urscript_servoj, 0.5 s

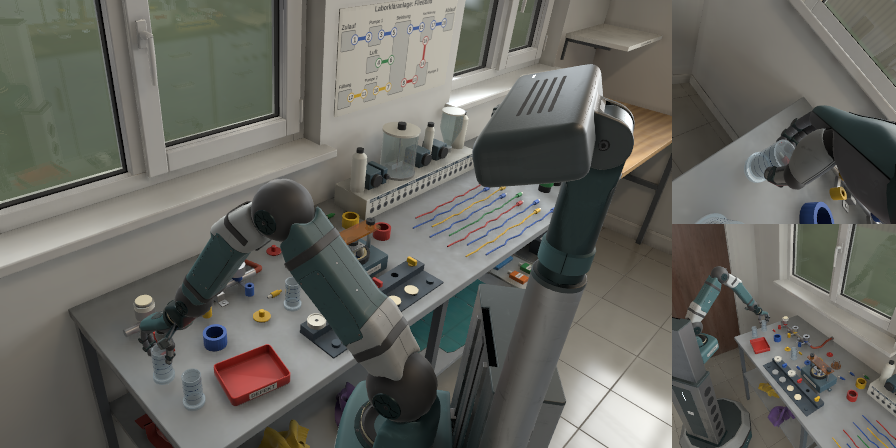R joints 24 38 110 -5 0, 588 -215 91, 0 0 -100, 92 -40 0, 35, tips 15 21 124, 21 71 125, 4 71 125. Torso joints 653. Base. Camera 115 641 1025, 9 -85 -53, -99 -14 5
servoj([0.4137, 0.6622, 1.9263, -0.0945, 0.0012])
rq_move(162)
set_thumb([0.015, 0.021, 0.124])
set_index([0.021, 0.071, 0.125])
set_middle([0.004, 0.071, 0.125])
set_torso([0.653])
set_base([0.000, 0.000, 0.0000])

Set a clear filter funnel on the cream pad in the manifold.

servoj([0.4523, 0.5906, 1.7742, 0.1280, 0.0017])
rq_move(201)
set_thumb([0.016, 0.033, 0.122])
set_index([0.021, 0.063, 0.124])
set_middle([0.005, 0.065, 0.124])
